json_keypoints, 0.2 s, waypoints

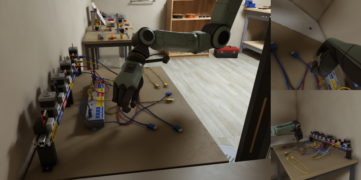R 190 580 56, -1 16 -99, -36 92 15, 12, tips 22 35 129, 23 78 131, 8 53 90, -13 49 79. Base. Camera -262 1023 434, 62 -65 -43, -73 -69 -1
{"arm": {"points": [190.6, 560.9, 174.3, 195.5, 565.6, 53.4, 183.9, 594.7, 58.2], "thumb": [22.1, 34.8, 128.9], "index": [23.3, 78.4, 130.8], "middle": [8.1, 52.7, 89.6], "ring": [-13.4, 48.7, 79.5]}, "base": [0.0, 0.0, 0.000]}

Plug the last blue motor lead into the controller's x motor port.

{"arm": {"points": [193.1, 565.6, 160.3, 173.6, 554.8, 41.3, 164.1, 585.1, 44.4], "thumb": [22.3, 35.1, 128.9], "index": [23.3, 78.5, 130.7], "middle": [7.4, 52.7, 89.3], "ring": [-13.4, 48.6, 79.0]}, "base": [0.0, 0.0, 0.001]}
